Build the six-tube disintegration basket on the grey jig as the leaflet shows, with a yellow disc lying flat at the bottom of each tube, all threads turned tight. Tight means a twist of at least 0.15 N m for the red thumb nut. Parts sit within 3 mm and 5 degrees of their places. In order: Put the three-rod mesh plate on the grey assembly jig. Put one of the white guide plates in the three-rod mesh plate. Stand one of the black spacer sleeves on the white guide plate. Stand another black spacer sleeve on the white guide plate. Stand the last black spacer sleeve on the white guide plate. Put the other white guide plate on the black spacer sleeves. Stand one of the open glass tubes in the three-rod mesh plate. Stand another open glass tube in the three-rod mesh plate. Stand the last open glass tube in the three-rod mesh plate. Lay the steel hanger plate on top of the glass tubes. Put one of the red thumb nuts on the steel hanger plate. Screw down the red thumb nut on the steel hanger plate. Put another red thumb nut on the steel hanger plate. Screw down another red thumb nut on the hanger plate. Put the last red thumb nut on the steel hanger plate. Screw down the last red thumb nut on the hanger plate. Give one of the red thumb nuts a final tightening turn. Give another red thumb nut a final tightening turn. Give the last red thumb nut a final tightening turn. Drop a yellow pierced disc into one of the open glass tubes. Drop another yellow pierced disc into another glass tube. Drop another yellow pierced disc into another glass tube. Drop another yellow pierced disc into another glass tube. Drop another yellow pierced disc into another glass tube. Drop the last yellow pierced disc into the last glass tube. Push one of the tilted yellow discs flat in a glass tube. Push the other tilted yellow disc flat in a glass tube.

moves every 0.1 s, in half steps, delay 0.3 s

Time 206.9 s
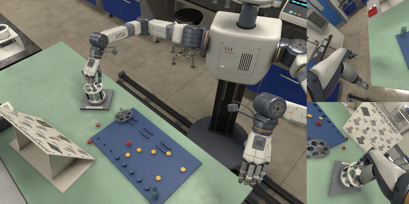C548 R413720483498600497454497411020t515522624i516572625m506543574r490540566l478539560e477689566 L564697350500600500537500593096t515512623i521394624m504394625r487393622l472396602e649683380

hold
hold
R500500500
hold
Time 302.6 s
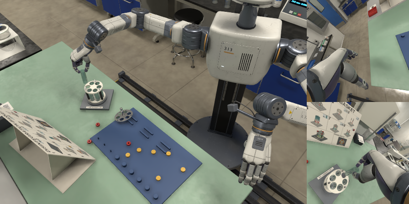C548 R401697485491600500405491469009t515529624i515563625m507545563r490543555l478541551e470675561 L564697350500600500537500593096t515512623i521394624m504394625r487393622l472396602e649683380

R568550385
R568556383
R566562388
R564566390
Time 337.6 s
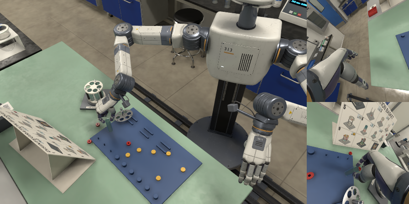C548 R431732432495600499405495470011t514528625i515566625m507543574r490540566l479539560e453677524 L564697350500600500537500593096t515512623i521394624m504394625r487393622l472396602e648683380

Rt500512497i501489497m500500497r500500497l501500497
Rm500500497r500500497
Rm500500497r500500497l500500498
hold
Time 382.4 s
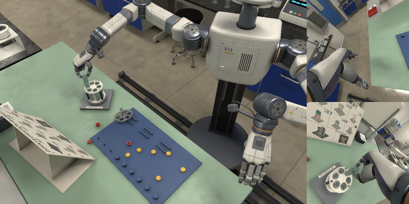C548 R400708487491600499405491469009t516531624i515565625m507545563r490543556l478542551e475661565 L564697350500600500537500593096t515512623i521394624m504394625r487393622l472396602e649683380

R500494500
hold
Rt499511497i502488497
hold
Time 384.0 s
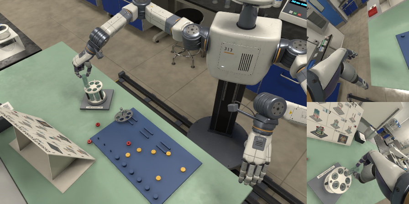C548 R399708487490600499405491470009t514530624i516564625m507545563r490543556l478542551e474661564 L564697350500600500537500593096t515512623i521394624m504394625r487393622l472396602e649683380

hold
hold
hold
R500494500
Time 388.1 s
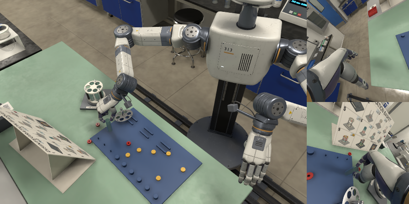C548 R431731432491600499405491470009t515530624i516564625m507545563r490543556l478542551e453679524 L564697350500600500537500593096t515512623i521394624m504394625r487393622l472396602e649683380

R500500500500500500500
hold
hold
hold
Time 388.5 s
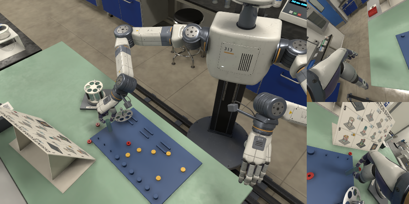C548 R431732432492600498405492470009t515530624i516564625m507545563r490543556l478542551e453679524 L564697350500600500537500593096t515512623i521394624m504394625r487393622l472396602e649683380

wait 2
Rt501506499i501494499
Rt499500500i500499500
Rt500498500i500502500
Rt500496500i500504500
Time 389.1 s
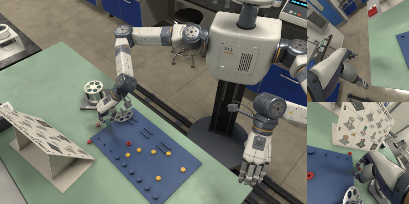C548 R431732432492600499405492470009t515530624i516564625m507545563r490543556l478542551e453679524 L564697350500600500537500593096t515512623i521394624m504394625r487393622l472396602e649683380

Rt500491500i500509500m500500502r500499502l500499501
Rt500491500m500498507r500500504l501498505
Rm500498507r500499504l500499504
Rm500499507l501498504
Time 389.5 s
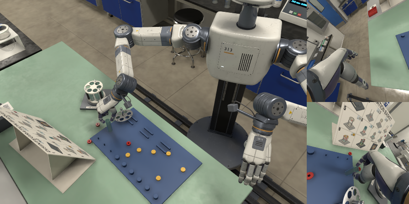C548 R431732432492600499405492470013t515528624i515567625m507545563r490543556l478542551e453679524 L564697350500600500537500593096t515512623i521394624m504394625r487393622l472396602e649683380

Rm500500505r500497504l501499504
Rr500498504l501499504
Rr500499504
hold
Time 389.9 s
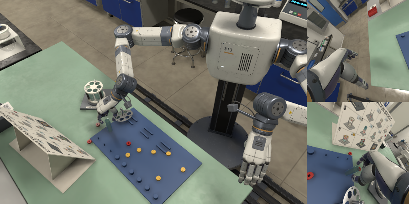C548 R431732432492600499405492470024t515519624i515575626m507543571r490542560l478540555e453679524 L564697350500600500537500593096t515512623i521394624m504394625r487393622l472396602e649683380

Rr500500502
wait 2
R500474500t500502500i500497499
R500454500500500498500t500506500i500493499m500500499r500500498l500501499
R496458500498500496500t500501500i500498500m500500501r499500500l500501500
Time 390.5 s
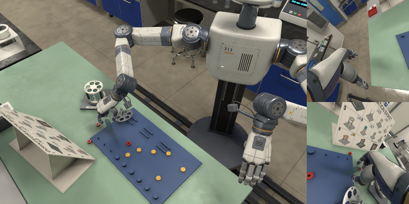C548 R431732432492600499405492470025t515519624i515575626m507543574r490540566l479539559e453679524 L564697350500600500537500593096t515512623i521394624m504394625r487393622l472396602e649683380

R494482500498500494500t500505500i500495500m500500499r500500499l500500499
R494496500500500494500t500499501i500502501m500500501r500500501l500500501
hold
Rt500498500
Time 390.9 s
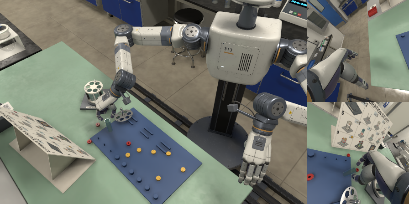C548 R431725432494600498405493470019t515522624i515571625m507543574r490540565l479539559e453678525 L564697350500600500537500593096t515512623i521394624m504394625r487393622l472396602e649683380

hold
hold
R500516498
R500530498500500502500
R502536500
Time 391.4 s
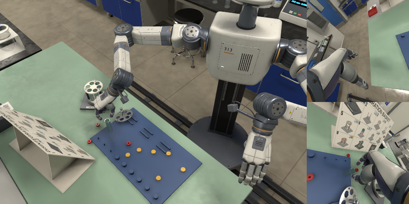C548 R430725432496600498405495470020t515522624i515572626m507543574r490540566l478539559e453678525 L564697350500600500537500593096t515512623i521394624m504394625r487393622l472396602e649683380

R502530500
hold
R500508500
hold
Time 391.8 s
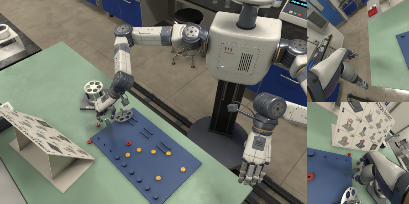C548 R430729432495600498405495470021t515522624i515572626m507543574r490540566l478539559e453679525 L564697350500600500537500593096t515512623i521394624m504394625r487393622l472396602e649683380

hold
hold
Rt500512500i500488499
Rt500504500i500495499
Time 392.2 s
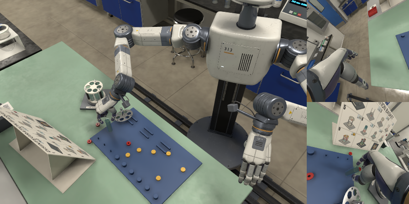C548 R431732432495600498405495470021t515522624i515572626m507543574r490540566l478539559e453679524 L564697350500600500537500593096t515512623i521394624m504394625r487393622l472396602e649683380

Rt500503500i500495500
Rt500501500i500499500
Rt500506499i500493499m500500499r500500499l500500499
Rt501511497i501489497m500500497r500500497l501500497
Rt501513496i502487496
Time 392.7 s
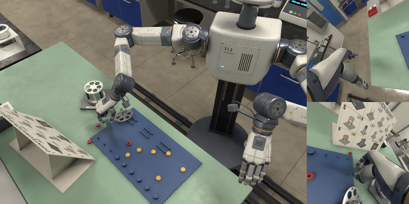C548 R431732432495600498405495470012t515527624i515566625m507543574r490540566l478539559e453679524 L564697350500600500537500593096t515512623i521394624m504394625r487393622l472396602e649683380

Rt501512497m500500497r500500497l501501497
Rt501512497m500500497r500500497l501500498
Rm500500497r500500497l500500498
Rm500500497r500500497l500500498
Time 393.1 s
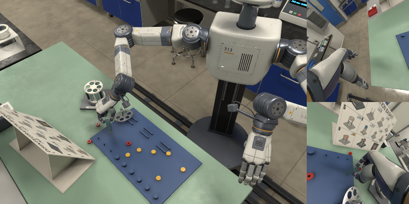C548 R431732432495600498405495470009t515529624i515563625m507543572r490540564l479539557e453679524 L564697350500600500537500593096t515512623i521394624m504394625r487393622l472396602e649683380

hold
Rm500500497r500501497l500501498
R500494500
R500472500m500500497l500501498
R498448502r499501499
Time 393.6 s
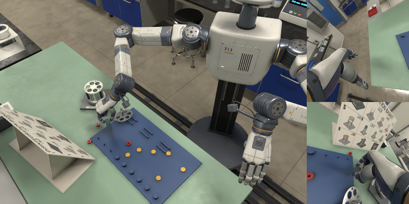C548 R431732432495600498405495470009t515529624i516563625m507544568r490540559l479540554e453679524 L564697350500600500537500593096t515512623i521394624m504394625r487393622l472396602e649683380

R496432508
R489428520m500501499r500501499l500501499
R472430549
R453434582
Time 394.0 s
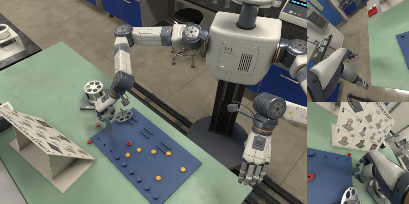C548 R430727432495600498405495470009t515529624i516563625m507544564r490541557l478541552e453678525 L564697350500600500537500593096t515512623i521394624m504394625r487393622l472396602e649683380

R440438606m500501499r500501499
R434442616
R432448621e552454596
R432454621e553466586
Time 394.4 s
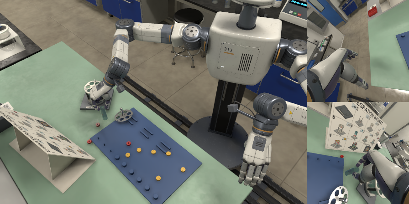C548 R425714441495600498405495470009t515529624i516563625m507544563r490542556l478542551e455673533 L564697350500600500537500593096t515512623i521394624m504394625r487393622l472396602e649683380

R430464623e555472578
R430472621
R440486606
R453502584
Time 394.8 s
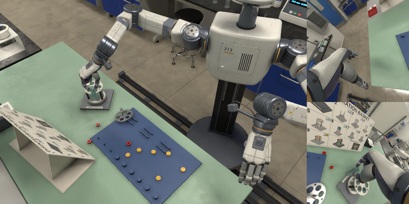C548 R413703464495600498405495470010t515529624i516563625m507545563r490543556l478542551e464664552 L564697350500600500537500593096t515512623i521394624m504394625r487393622l472396602e649683380

R474524549
R489538520
R498530502
hold
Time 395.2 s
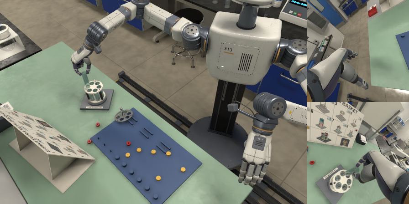C548 R401700485495600498405495470010t515529624i516563625m507545563r490543556l478542551e473659562 L564697350500600500537500593096t515512623i521394624m504394625r487393622l472396602e649683380

hold
hold
R500502500
R500504500500500502500
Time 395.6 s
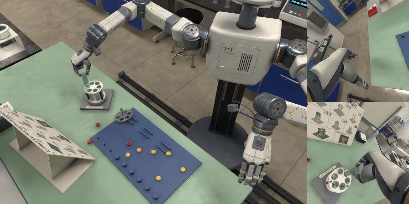C548 R399705487495600498405495470010t515529624i516563625m507545563r490543556l478542551e474659563 L564697350500600500537500593096t515512623i521394624m504394625r487393622l472396602e649683380

R502506500500500504500
R502506500502500506500
R502506500502500506500
R500508498
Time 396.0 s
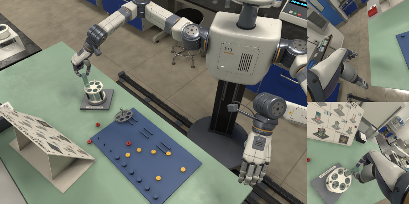C548 R399706487494600498405494470010t515529624i516563625m507545563r490543556l478542551e474659563 L564697350500600500537500593096t515512623i521394624m504394625r487393622l472396602e649683380

R500508500
R500508500
R500506500
R500506500
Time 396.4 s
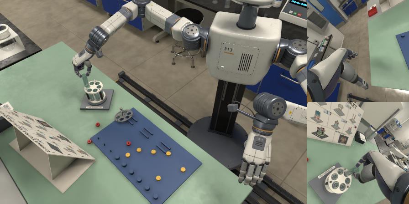C548 R399707487491600499405491470010t515529624i516563625m507545563r490543556l478542551e474659564 L564697350500600500537500593096t515512623i521394624m504394625r487393622l472396602e648683380

R500508500
R500510500
R500500500
hold
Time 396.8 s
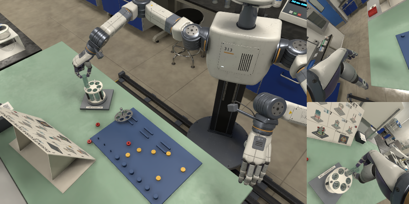C548 R399708487491600499405491470010t515529624i516563625m507545563r490543556l478542551e474659564 L564697350500600500537500593096t515512623i521394624m504394625r487393622l472396602e648683380

hold
hold
R500500500
hold
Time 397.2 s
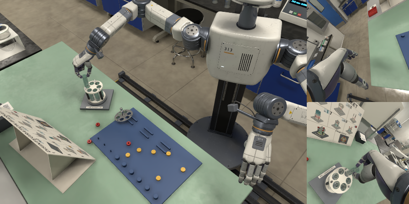C548 R399708487491600499405491470010t515529624i516563625m507545563r490543556l478542551e474659564 L564697350500600500537500593096t515512623i521394624m504394625r487393622l472396602e649683380

hold
R500494500
R500488500
hold
hold
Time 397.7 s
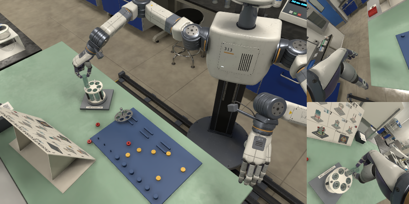C548 R399708487491600499405491470010t515529624i516563625m507545563r490543556l478542551e474659564 L564697350500600500537500593096t515512623i521394624m504394625r487393622l472396602e649683380

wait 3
R500500500502500500500
R500504500
R500508500
R500510502
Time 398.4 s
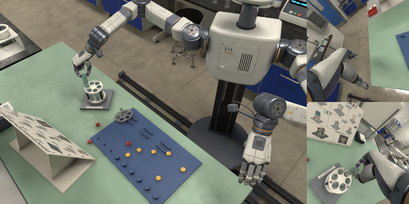C548 R399707487491600499405491470010t515529624i516563625m507545563r490543556l478542551e474659564 L564697350500600500537500593096t515512623i521394624m504394625r487393622l472396602e648683380

R500510500
R500510500
R500510500
R500498500
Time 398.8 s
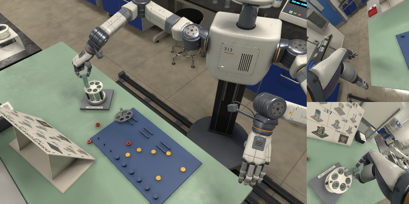C548 R399708487491600500405492469010t515529624i516563625m507545563r490543556l478542551e474658563 L564697350500600500537500593096t515512623i521394624m504394625r487393622l472396602e649683380

R498498500
hold
hold
hold
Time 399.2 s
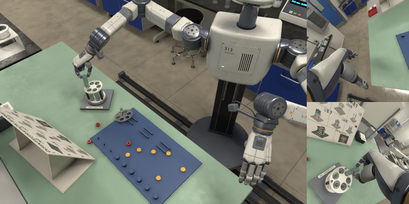C548 R400708487491600500405491469010t515529624i516563625m507545563r490543556l478542551e474658563 L564697350500600500537500593096t515512623i521394624m504394625r487393622l472396602e649683380

hold
hold
R500494500
R500490500
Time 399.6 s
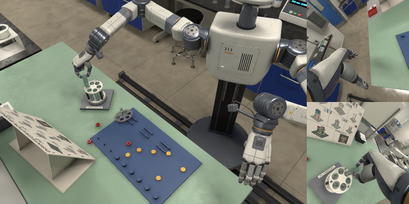C548 R399708487491600500405492470010t515529624i516563625m507545563r490543556l478542551e474658563 L564697350500600500537500593096t515512623i521394624m504394625r487393622l472396602e649683380

R500490500
hold
hold
hold
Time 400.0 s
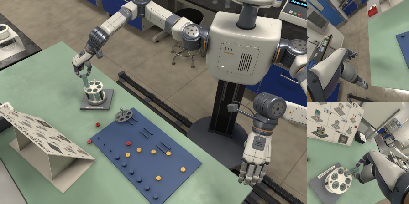C548 R399707487491600500405492470010t515529624i516563625m507545563r490543556l478542551e474658563 L564697350500600500537500593096t515512623i521394624m504394625r487393622l472396602e648683380

R498500500
hold
R498502498498500502500
R498506498
R500510500
R500510500
R500510500
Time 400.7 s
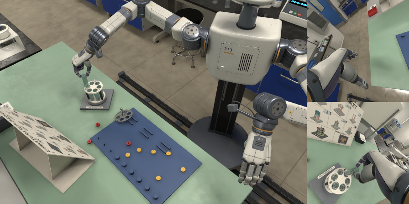C548 R399707487490600499405491470010t515529624i516563625m507545563r490543556l478542551e474658563 L564697350500600500537500593096t515512623i521394624m504394625r487393622l472396602e648683380

R500500500t502513497
hold
hold
hold
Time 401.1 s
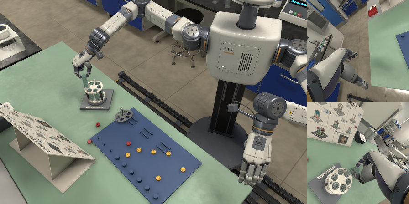C548 R399708487490599499405490470010t515529624i516563625m507545563r490543556l478542551e474658564 L564697350500600500537500593096t515512623i521394624m504394625r487393622l472396602e648683380

hold
hold
R500496500
R500490500
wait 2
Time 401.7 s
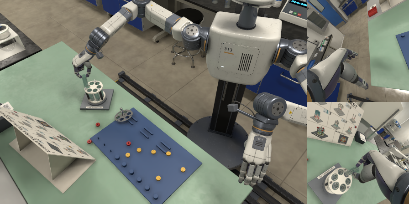C548 R399708487490600499405490470010t516529624i516563625m507545563r490543556l478542551e474658563 L564697350500600500537500593096t515512623i521394624m504394625r487393622l472396602e649683380

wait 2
R502500502502500500500
R504500502502500498500
R504504502
R502508502
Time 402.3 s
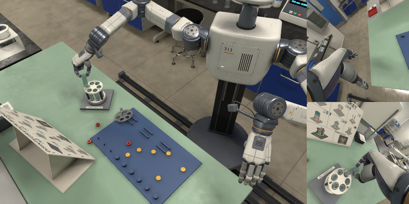C548 R399707487490600499405490470010t516529624i516563625m507545563r490543556l478542551e474658564 L564697350500600500537500593096t515512623i521394624m504394625r487393622l472396602e649683380

R500510500
R500510500
R500510500
R500498500
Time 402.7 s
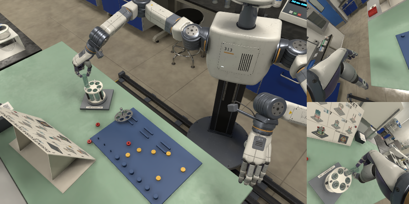C548 R400707487491600500405492470010t516529624i516563625m507545563r490543556l478542551e475658564 L564697350500600500537500593096t515512623i521394624m504394625r487393622l472396602e649683380

hold
hold
Rt500513496i501489497
hold
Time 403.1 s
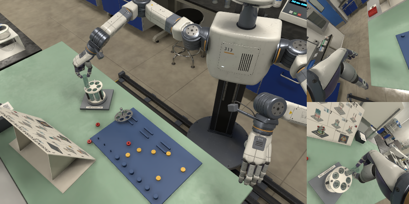C548 R400708487491600500405491470010t516529624i516563625m507545563r490543556l478542551e475658564 L564697350500600500537500593096t515512623i521394624m504394625r487393622l472396602e649683380

hold
hold
R500496500
R500490500
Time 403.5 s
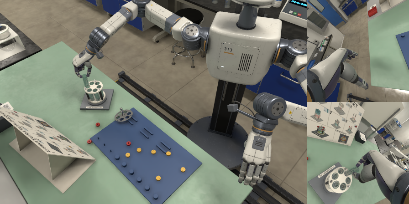C548 R400708487491600500405492470009t515530624i515564625m507545562r490543556l478542551e474658564 L564697350500600500537500593096t515512623i521394624m504394625r487393622l472396602e648683380

R500490500
hold
hold
hold
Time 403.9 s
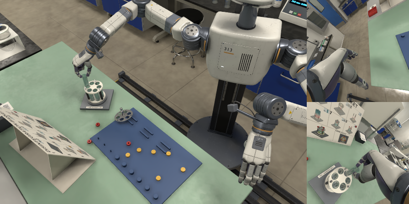C548 R400707487491600500405492470009t515530624i515564625m507545562r490543556l478542551e474658564 L564697350500600500537500593096t515512623i521394624m504394625r487393622l472396602e648683380

hold
R500500498
R500502496500500502500
R500504496
R500508498
R500508500
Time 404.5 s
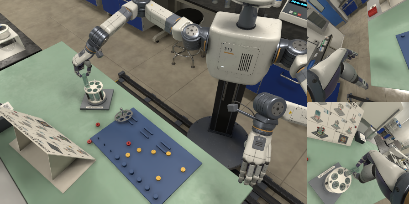C548 R399706487491600500405491470009t515530624i515564625m507545562r490543556l478542551e474658564 L564697350500600500537500593096t515512623i521394624m504394625r487393622l472396602e648683380

R500508502
R500508500
R500500500
hold
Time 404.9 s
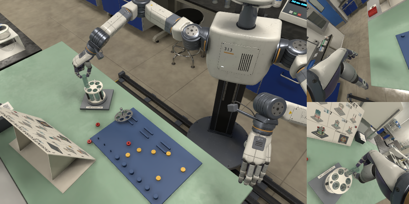C548 R399708487490600500405491470009t515530624i515564625m507545562r490543556l478542551e474658563 L564697350500600500537500593096t515512623i521394624m504394625r487393622l472396602e648683380

hold
hold
hold
hold
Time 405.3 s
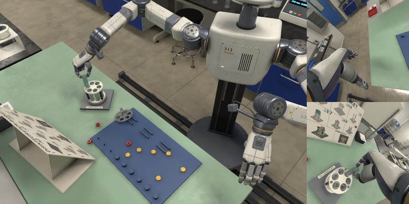C548 R399708487490600500405491470009t515530624i515564625m507545562r490543556l478542551e474658563 L564697350500600500537500593096t515512623i521394624m504394625r487393622l472396602e649683380

R500494500
R500490500
R500490500
hold
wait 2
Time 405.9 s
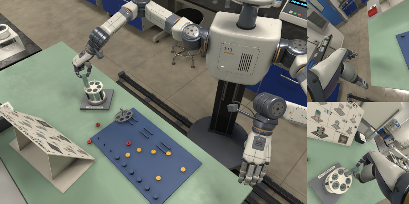C548 R399707487490600500405491470009t515530624i515564625m507545562r490543556l478542551e474658563 L564697350500600500537500593096t515512623i521394624m504394625r487393622l472396602e649683380

R498500502
R498500504
R498502506500500498500
R498504504
R500506502
